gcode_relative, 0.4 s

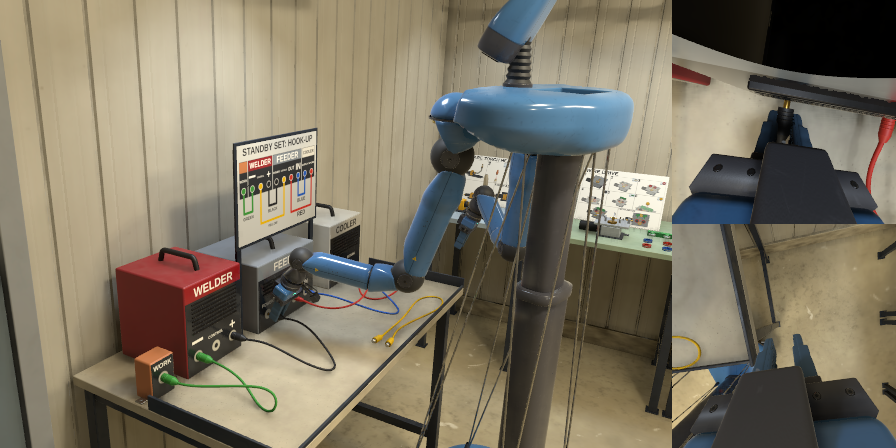R 407 -398 982, 33 9 -94, 26 -97 0, 26. L 535 435 901, 39 10 -91, 25 -97 0, 20. Base. Camera -763 1525 1713, 66 -69 -29, -71 -70 3

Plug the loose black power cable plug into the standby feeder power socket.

T2 G91 G1 X7.5 Y2.7 Z-0.3 A0.0 B0.0 C0.0 S0.4
